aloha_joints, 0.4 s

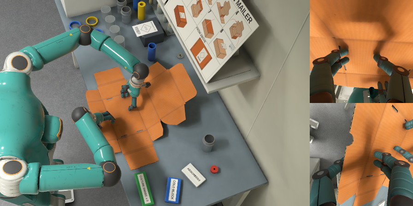R joints 92 25 -84 118 50 -80 83, 358 93 25, 38 24 -89, 74 51 45, 61, tips 0 -40 145, 12 38 147, -12 38 147. L joints 82 55 -71 84 -83 92 -32, 474 214 22, -26 -2 -96, 21 -98 -4, 59, tips 0 38 146, 12 -38 147, -12 -38 146. Torso joints 467. Base. Camera 394 -814 1662, 11 52 -85, 99 -14 4
[1.428, 0.951, -1.243, 1.459, -1.448, 1.606, -0.552, 0.47, 0.000, 0.038, 0.146, 0.012, -0.038, 0.147, -0.012, -0.038, 0.146, 1.606, 0.430, -1.470, 2.067, 0.877, -1.391, 1.453, 0.48, 0.000, -0.040, 0.145, 0.012, 0.038, 0.147, -0.012, 0.038, 0.147, 0.467, 0.000, 0.000, 0.000]

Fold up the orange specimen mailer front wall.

[1.418, 0.942, -1.252, 1.447, -1.456, 1.598, -0.562, 0.49, 0.000, 0.042, 0.146, 0.012, -0.035, 0.148, -0.012, -0.037, 0.146, 1.707, 0.415, -1.379, 1.957, 1.013, -1.427, 1.430, 0.37, 0.000, -0.036, 0.145, 0.012, 0.038, 0.147, -0.012, 0.038, 0.147, 0.466, 0.000, 0.000, 0.000]
